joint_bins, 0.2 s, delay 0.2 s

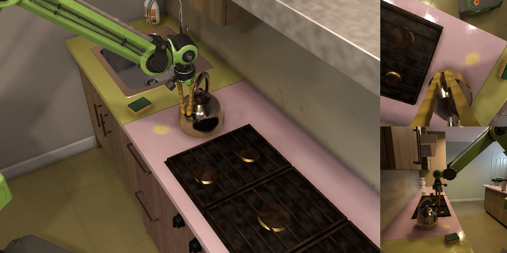R joints 44 43 130 2 88 -42, 634 -545 156, 4 0 -100, 3 100 0, 3. Torso joints 334. Camera -350 -1025 1069, 67 32 -67, 42 -91 -1

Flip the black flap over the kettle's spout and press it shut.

128 130 130 128 128 128 0 128
